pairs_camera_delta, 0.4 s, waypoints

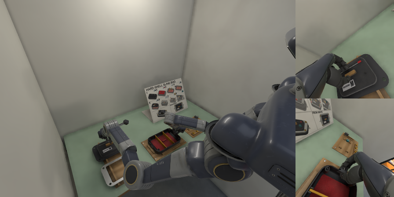R 210 248 1068, -6 80 60, 84 -28 46, 6, tips 15 36 125, 24 56 126, 6 57 125, -10 43 56, -22 41 51. L -249 267 934, -3 85 53, 60 44 -67, 20, tips 15 -30 124, 24 -64 125, 6 -65 126, -10 -40 66, -21 -39 60. Base. Camera 1623, 3 -85 -53

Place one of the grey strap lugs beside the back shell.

R: position x=-3 y=+6 z=+6 rotation rx=-3.9 ry=+1.1 rz=-2.5 grip=-6 thumb thumb_x=+3 thumb_y=+19 thumb_z=-7 index index_x=-2 index_y=-11 index_z=-4 middle middle_x=-1 middle_y=-6 middle_z=-3 ring ring_x=+0 ring_y=+0 ring_z=+0 little little_x=+0 little_y=+0 little_z=+0 | L: position x=+0 y=+1 z=+0 grip=+1 thumb thumb_x=+0 thumb_y=+0 thumb_z=+0 index index_x=+0 index_y=+0 index_z=+0 middle middle_x=+1 middle_y=+0 middle_z=+0 ring ring_x=+0 ring_y=+0 ring_z=+0 little little_x=+1 little_y=+0 little_z=-1 | base forward=-1 left=+0 turn_left=+0.0
